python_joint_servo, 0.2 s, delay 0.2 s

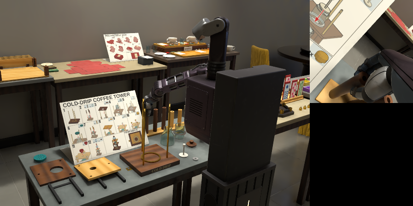R joints 91 24 -117 70 63 -43 66, 654 -113 129, 0 0 -100, 100 0 0, 16, tips 13 23 105, 20 53 106, 5 51 105, -8 33 51, -17 32 46. Torso joints 629. Base. Camera -735 813 777, 77 -54 -33, -57 -82 3
arm.servo_j([1.590, 0.427, -2.049, 1.224, 1.108, -0.749, 1.155])
arm.gripper.move(0.016)
arm.move_thumb(0.013, 0.023, 0.105)
arm.move_index(0.020, 0.053, 0.106)
arm.move_middle(0.005, 0.051, 0.105)
arm.move_ring(-0.008, 0.033, 0.051)
arm.move_little(-0.017, 0.032, 0.046)
torso.move(0.629)
base.move(0.000, 0.000, 0.000)

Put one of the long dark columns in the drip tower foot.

arm.servo_j([1.668, 0.456, -2.017, 1.282, 1.167, -0.820, 1.110])
arm.gripper.move(0.001)
arm.move_thumb(0.014, 0.032, 0.103)
arm.move_index(0.019, 0.047, 0.104)
arm.move_middle(0.005, 0.049, 0.104)
arm.move_ring(-0.009, 0.033, 0.052)
arm.move_little(-0.016, 0.032, 0.046)
